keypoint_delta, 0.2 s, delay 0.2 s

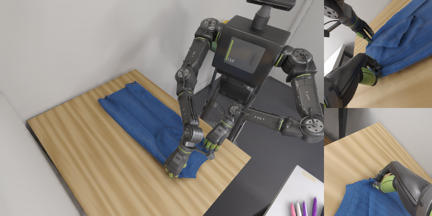R 121 858 390, 5 100 7, -65 9 -75, 1, tips 16 37 125, 22 53 126, 9 53 126, -13 48 123, -28 49 109. L 291 859 546, -5 100 -6, 72 7 69, 0, tips 16 -43 122, 24 -57 125, 4 -57 125, -12 -52 121, -28 -54 109. Base. Camera 875, 5 74 68, 100 -6 0

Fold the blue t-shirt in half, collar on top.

R500502501497501495503500502t505545474i496474487m496487493r500498499l500500500 L500502500501501501501501501t505468481i496522490m501512494r500501500l500501500 B500500500
